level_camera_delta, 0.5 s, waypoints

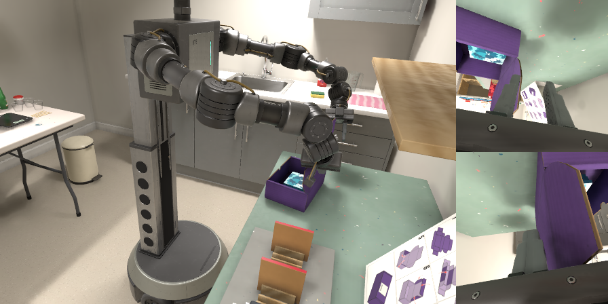R 325 467 829, 33 71 62, -92 9 38, 0. L 463 465 1094, -13 69 -71, 96 -9 -27, 34. Base. Camera 1491, 2 45 89, 100 -5 0

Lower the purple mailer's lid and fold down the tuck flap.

R490501504495500488501 L467499466495503487500 B500500500
